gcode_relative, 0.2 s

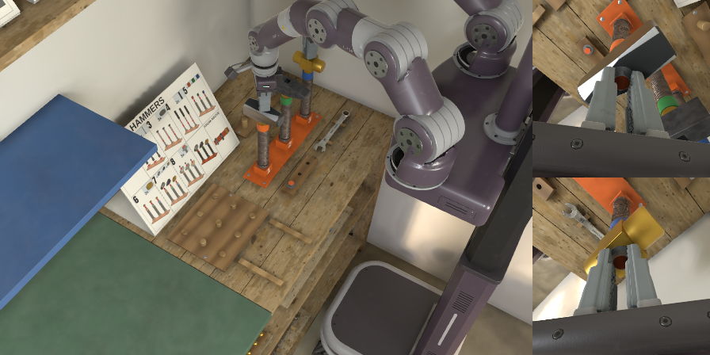R 526 -214 294, -1 0 -100, 81 -58 -1, 15. L 526 36 294, 0 0 -100, 63 -78 0, 15. Base. Camera -85 1027 1452, 32 -53 -79, -85 -53 1

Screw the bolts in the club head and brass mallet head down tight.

T1 G91 G1 X-0.4 Y0.0 Z0.0 A0.2 B0.2 C-22.7 S11.5
T2 G91 G1 X0.0 Y1.2 Z-0.1 A0.4 B-0.2 C-22.7 S11.5
